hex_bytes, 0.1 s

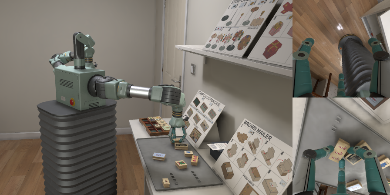R 193 645 1489, 0 100 0, 19 0 -98, 38, tips 0 -30 147, 21 14 146, -21 14 146. L -419 393 1955, 0 100 0, 100 0 9, 142, tips 0 82 147, 71 -41 147, -71 -41 147. Base. Camera 1507, 0 25 97, 100 -2 0

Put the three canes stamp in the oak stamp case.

7E376275E802800738D6D800800800800800800800800800800800800800800800000800800800800800800800800800800800800
